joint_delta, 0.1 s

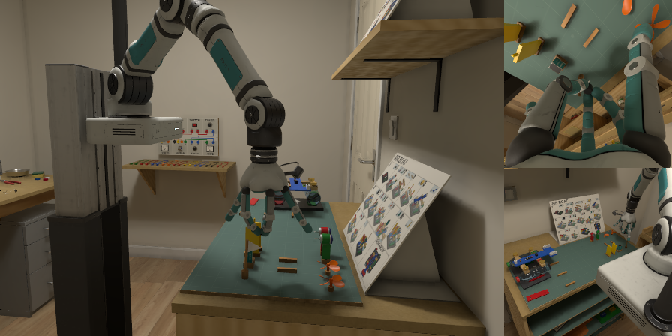R joints 38 51 88 1 41 66, 532 -364 988, 1 0 -100, -24 -97 0, 11, tips 0 -12 146, 95 -31 143, 8 11 147, -8 12 146, -100 -33 140. Torso joints 861. Base. Camera 600 -1149 1245, -12 98 -15, 99 12 1

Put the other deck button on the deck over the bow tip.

R445452578501471459489t500511494i504499497m494492495r505493495l500500500 B500500500
